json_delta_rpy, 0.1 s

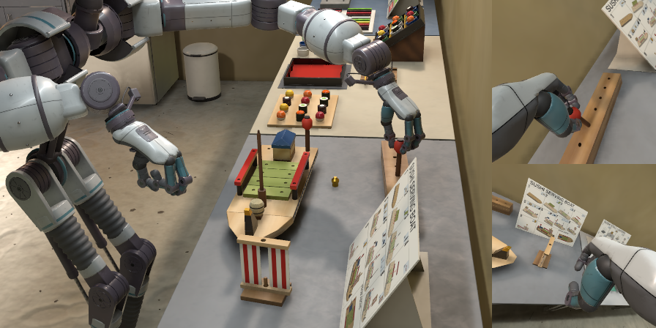R 528 -465 283, 1 0 -100, 98 -21 1, 16, tips 24 32 133, 26 84 135, 9 54 93. L 941 152 160, 0 0 -100, -90 43 0, 22, tips 22 -37 153, 34 -80 155, 8 -80 154. Base. Camera 1179 -1624 1000, -33 83 -45, 94 34 -6

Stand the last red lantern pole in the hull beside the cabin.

{"left": {"position": {"x": 0.0, "y": 0.0, "z": 8.0}, "grip": 0.06}}
